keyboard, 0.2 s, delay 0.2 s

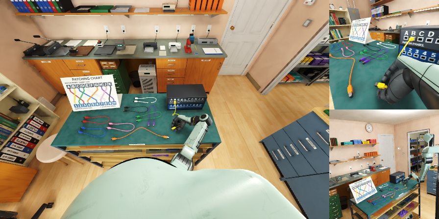R 82 798 441, -55 79 -27, -44 0 90, 14, tips 20 33 149, 21 80 150, 8 53 89, -13 49 79. Base. Head -31 52. Camera 1677, 0 79 62, 100 0 0

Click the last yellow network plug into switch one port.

> x7 thumb 0 4 0 index 0 -2 0
